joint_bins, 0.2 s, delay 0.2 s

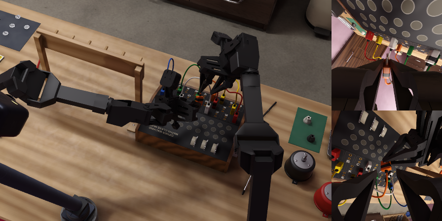R joints 30 36 46 24 101 -5, 457 -143 189, -27 31 -91, -58 70 41, 35. L joints 68 49 51 -62 44 106, 430 -129 137, 81 -38 -45, 18 88 -44, 11. Camera -344 -409 1271, 51 25 -82, 50 -87 4

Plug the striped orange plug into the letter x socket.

129 122 140 125 117 126 136 128 128 128 128 128 128 26
